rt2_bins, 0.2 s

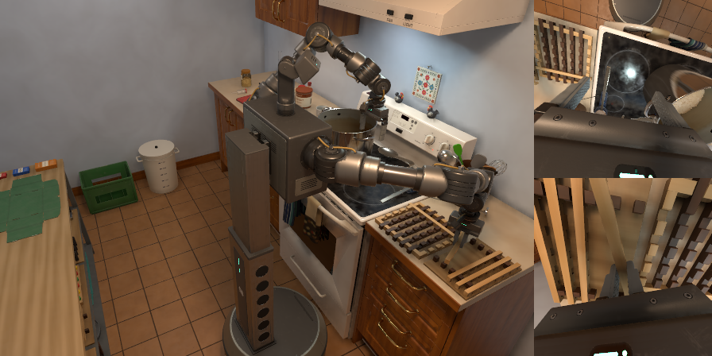R 533 -496 984, -1 -1 -100, -36 93 0, 15. L 457 -30 1271, 0 0 -100, 0 100 0, 110. Base. Camera -607 -1103 2000, 39 74 -55, 88 -47 -1

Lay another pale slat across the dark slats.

0 134 153 125 129 127 180 255 128 128 128 128 128 128 0 128 128 128
